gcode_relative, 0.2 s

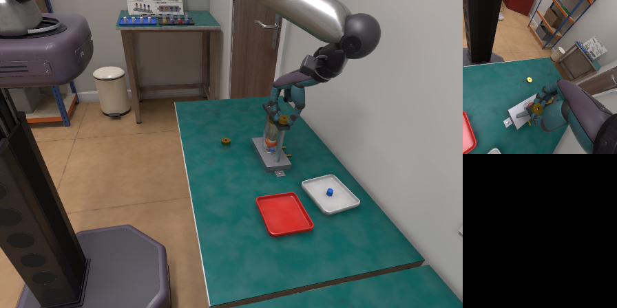R 587 -116 153, 1 0 -100, -52 86 -1, 19, tips 15 28 124, 24 62 125, 7 63 125, -10 42 56, -22 42 51. Base. Camera 306 -677 485, 21 78 -59, 97 -23 5

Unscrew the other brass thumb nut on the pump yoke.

G91 G1 X-0.3 Y-0.3 Z0.4 A0.0 B-0.2 C23.7 S3.8
